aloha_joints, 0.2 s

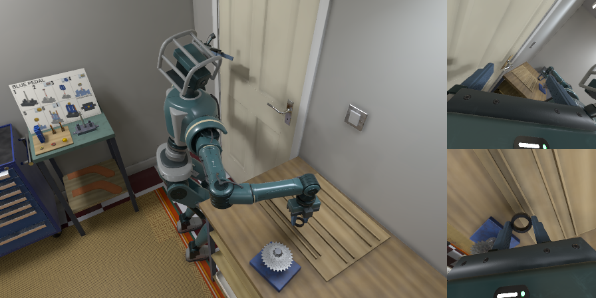R joints 77 98 -74 90 -89 93 -95, 323 -600 115, 0 -1 -100, 100 -4 0, 41. L joints 22 50 55 129 -59 88 23, 286 310 410, 60 -80 -7, -71 -57 42, 110. Torso joints 321. Base. Camera -132 -1156 1063, 20 73 -66, 96 -27 -1
[0.378, 0.866, 0.969, 2.248, -1.021, 1.543, 0.407, 1.00, 1.341, 1.707, -1.290, 1.569, -1.547, 1.623, -1.661, 0.37, 0.321, 0.000, 0.000, 0.000]

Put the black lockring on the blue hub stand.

[0.379, 0.868, 0.968, 2.247, -1.021, 1.542, 0.408, 1.00, 1.368, 1.761, -1.298, 1.564, -1.546, 1.648, -1.878, 0.33, 0.320, 0.000, 0.000, 0.000]
